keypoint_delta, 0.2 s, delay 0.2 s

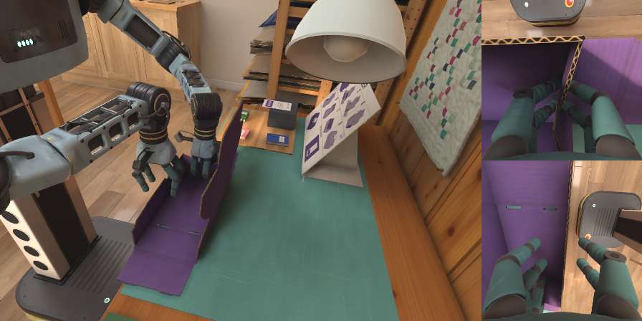R -168 458 509, 1 100 0, -99 1 16, 55, tips 19 -39 134, 19 32 134, -19 32 134, -19 -32 134. L -74 524 631, -2 100 -6, 25 6 96, 0, tips 18 8 131, 19 -6 130, -19 -10 131, -19 5 130. Base. Camera 1246, 4 59 81, 100 -7 0

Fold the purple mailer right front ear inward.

R492480493492500495505499510t500502497i500504497m500504497r500496497 L500514505498500486499497486t500490497i500510496m500512495r500489495 B500500500
